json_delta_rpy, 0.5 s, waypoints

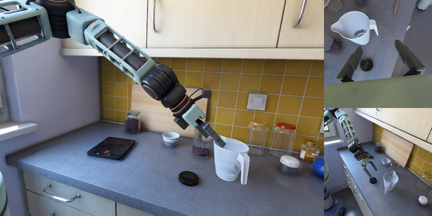R -22 -661 193, -28 -67 -69, -96 27 12, 80. Camera -343 -320 374, 87 -45 -21, -45 -89 5

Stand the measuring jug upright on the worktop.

{"done": true}
